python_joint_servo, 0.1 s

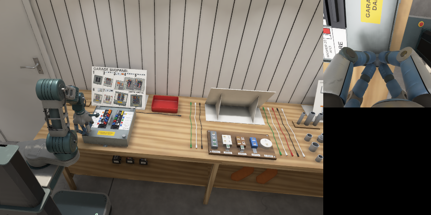R joints 96 -101 7 135 -1 37 -136, 312 -139 896, 0 1 -100, -78 63 0, 14, tips 0 -16 157, 17 0 158, 0 17 158, -17 0 158. Torso joints 596. Base. Camera -635 -696 1939, 76 6 -65, 9 -100 1
arm.servo_j([1.673, -1.757, 0.128, 2.363, -0.011, 0.649, -2.371])
arm.gripper.move(0.014)
arm.move_thumb(0.000, -0.016, 0.157)
arm.move_index(0.017, 0.000, 0.158)
arm.move_middle(0.000, 0.017, 0.158)
arm.move_ring(-0.017, 0.000, 0.158)
torso.move(0.596)
base.move(0.000, 0.000, 0.000)

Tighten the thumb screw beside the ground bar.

arm.servo_j([1.672, -1.758, 0.133, 2.366, -0.008, 0.642, -2.363])
arm.move_thumb(0.000, -0.018, 0.157)
arm.move_middle(0.000, 0.017, 0.157)
arm.move_ring(-0.017, 0.000, 0.157)
